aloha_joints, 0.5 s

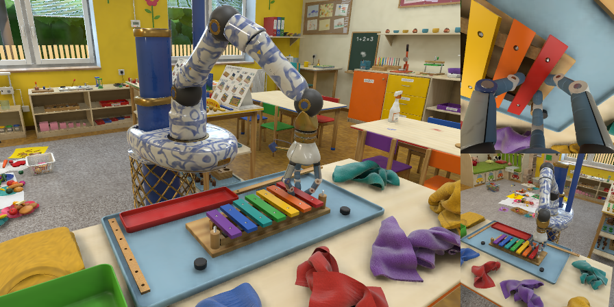R joints 10 42 20 94 -19 47 -62, 562 37 57, 0 0 -100, 17 99 0, 33, tips 0 -31 146, 20 11 147, -16 10 147. Torso joints 464. Base. Camera 1041 -670 466, -70 63 -34, 67 74 1
[0.172, 0.740, 0.347, 1.638, -0.326, 0.820, -1.086, 0.23, 0.000, -0.031, 0.146, 0.020, 0.011, 0.147, -0.016, 0.010, 0.147, 0.464, 0.000, 0.000, 0.000]

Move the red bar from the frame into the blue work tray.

[0.172, 0.740, 0.347, 1.638, -0.326, 0.820, -1.086, 0.18, 0.000, -0.030, 0.146, 0.017, 0.010, 0.146, -0.010, 0.005, 0.146, 0.464, 0.000, 0.000, 0.000]
